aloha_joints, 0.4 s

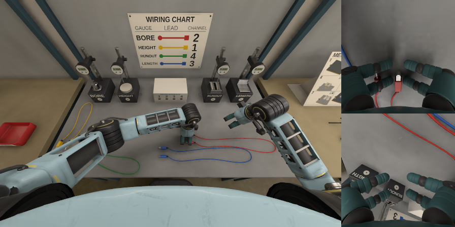R joints -7 43 -1 132 -148 94 88, 423 -311 117, 41 -7 -91, -43 87 -26, 29, tips 19 -22 109, 19 23 109, -19 23 109, -19 -23 109. L joints 48 0 -81 77 -133 88 71, 379 -80 -9, 0 0 -100, 100 -7 0, 17, tips 19 17 108, 19 -17 108, -19 -16 108, -19 17 108. Torso joints 792. Base. Head 0 57. Camera 122 -2 618, 54 0 -84, 0 -100 0
[0.837, -0.001, -1.409, 1.351, -2.320, 1.542, 1.236, 0.15, 0.019, 0.017, 0.108, 0.019, -0.017, 0.108, -0.019, -0.016, 0.108, -0.019, 0.017, 0.108, -0.127, 0.753, -0.015, 2.313, -2.590, 1.632, 1.542, 0.26, 0.019, -0.022, 0.109, 0.019, 0.023, 0.109, -0.019, 0.023, 0.109, -0.019, -0.023, 0.109, 0.792, 0.000, 0.000, 0.000, -0.002, 0.999]

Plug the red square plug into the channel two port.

[0.834, -0.001, -1.412, 1.348, -2.322, 1.537, 1.235, 0.01, 0.019, 0.010, 0.105, 0.019, -0.007, 0.103, -0.019, -0.007, 0.104, -0.019, 0.007, 0.103, -0.126, 0.753, -0.014, 2.313, -2.589, 1.634, 1.542, 0.26, 0.019, -0.022, 0.109, 0.019, 0.022, 0.109, -0.019, 0.022, 0.109, -0.019, -0.022, 0.109, 0.792, 0.000, 0.000, 0.000, -0.004, 0.998]
